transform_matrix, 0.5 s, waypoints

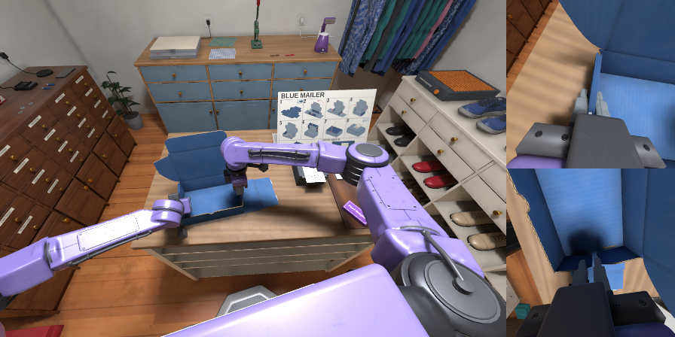R 493 -72 935, 1 0 -100, 100 -5 1, 15. L 522 153 888, 61 1 -79, -5 -100 -5, 14. Base. Head -16 52. Camera 117 -21 1537, 60 -17 -79, -27 -96 0
right matrix: 0.050 0.999 0.006 0.493 0.999 -0.050 0.000 -0.072 0.001 0.006 -1.000 0.935; gripper: 0.015
left matrix: 0.790 -0.049 0.611 0.522 -0.072 -0.997 0.013 0.153 0.608 -0.054 -0.792 0.888; gripper: 0.014
base: 0.000 0.000 0.000
head: -0.274 0.907

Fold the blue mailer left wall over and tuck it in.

right matrix: 0.051 0.999 0.002 0.496 0.999 -0.051 0.000 -0.072 0.000 0.002 -1.000 0.933
left matrix: 0.782 -0.048 0.621 0.525 -0.081 -0.996 0.024 0.155 0.618 -0.069 -0.783 0.869; gripper: 0.029
